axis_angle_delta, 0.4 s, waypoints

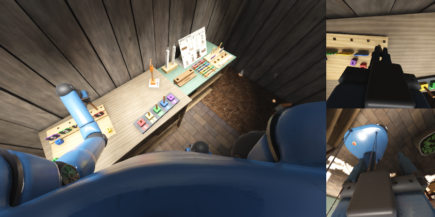R 150 -204 856, 1 0 -100, 0 -100 0, 94. L 588 470 987, 32 11 -94, 31 -95 0, 11. Base. Camera 95 -9 1648, 47 -7 -88, -14 -99 0

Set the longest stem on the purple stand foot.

right position: 0.0 0.0 0.0
left position: 1.0 -14.6 0.6; rotation: 0.00 0.01 -1.00 16.6; gripper: 0.0
base: 0.0 0.0 0.0
